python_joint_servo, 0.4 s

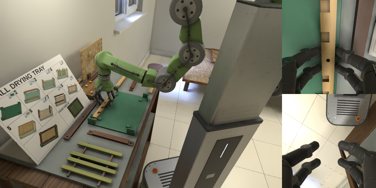R joints -4 -61 35 134 128 137 38, 192 -189 126, 0 0 -100, -7 100 0, 33, tips 18 -25 147, 18 24 147, -18 24 147, -18 -24 147. L joints 59 -21 36 88 134 129 -47, 248 477 38, 0 0 -100, 53 85 0, 25, tips 19 20 147, 18 -21 147, -18 -21 146, -18 20 146. Torso joints 801. Base. Camera -571 573 665, 78 -29 -56, -28 -95 10
right.servo_j([-0.078, -1.068, 0.604, 2.342, 2.232, 2.396, 0.671])
right.gripper.move(0.033)
right.move_thumb(0.018, -0.025, 0.147)
right.move_index(0.018, 0.024, 0.147)
right.move_middle(-0.018, 0.024, 0.147)
right.move_ring(-0.018, -0.024, 0.147)
left.servo_j([1.028, -0.364, 0.631, 1.528, 2.332, 2.248, -0.827])
left.gripper.move(0.025)
left.move_thumb(0.019, 0.020, 0.147)
left.move_index(0.018, -0.021, 0.147)
left.move_middle(-0.018, -0.021, 0.146)
left.move_ring(-0.018, 0.020, 0.146)
torso.move(0.801)
base.move(0.000, 0.000, 0.000)

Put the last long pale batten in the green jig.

right.move_thumb(0.018, -0.025, 0.146)
left.servo_j([1.015, -0.391, 0.751, 1.528, 2.219, 2.415, -0.928])
left.gripper.move(0.034)
left.move_thumb(0.019, 0.025, 0.147)
left.move_index(0.018, -0.025, 0.147)
left.move_middle(-0.018, -0.026, 0.146)
left.move_ring(-0.018, 0.025, 0.146)
